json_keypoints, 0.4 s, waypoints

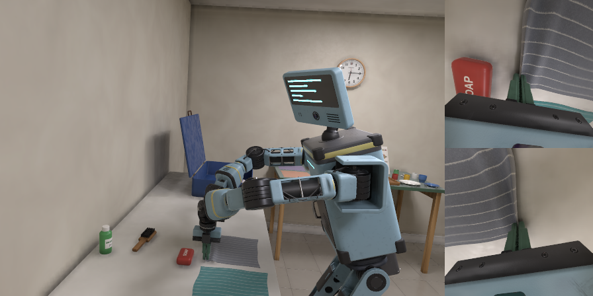R 552 -87 16, 0 0 -100, 100 1 0, 2. L 548 131 15, -1 0 -100, -100 -3 1, 2. Base. Camera 395 1332 662, 9 -98 -16, -99 -10 6
{"right": {"points": [552.1, -86.8, 135.6, 541.1, -87.4, 15.6, 563.2, -87.1, 15.6]}, "left": {"points": [549.1, 131.2, 135.3, 537.0, 130.4, 15.4, 559.4, 131.0, 15.2]}, "base": [0.0, 0.0, 0.000]}

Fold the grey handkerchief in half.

{"right": {"points": [513.3, -88.5, 162.7, 513.2, -88.3, 42.0, 537.6, -87.9, 44.5]}, "left": {"points": [510.2, 130.9, 162.3, 507.8, 130.7, 41.7, 533.3, 131.3, 43.9]}}
